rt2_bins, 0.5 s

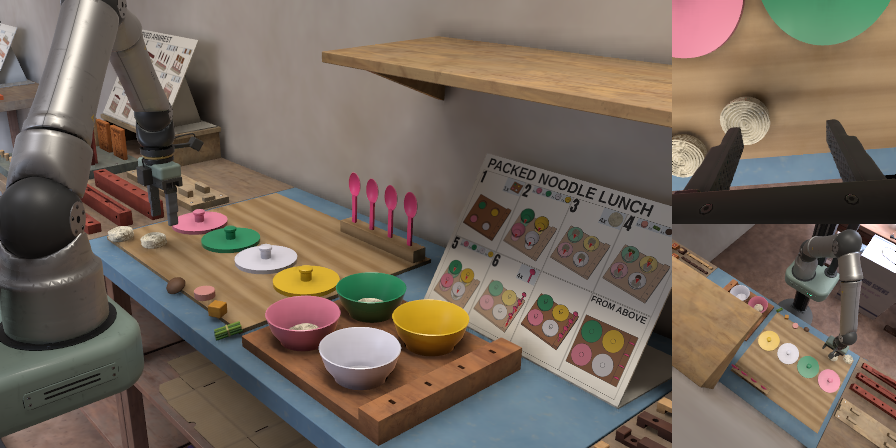R 406 411 91, 0 -1 -100, 1 -100 1, 70. Base. Camera -239 -1023 650, 57 74 -36, 79 -62 -2

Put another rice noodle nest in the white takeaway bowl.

0 120 159 111 128 128 128 94 128 128 128
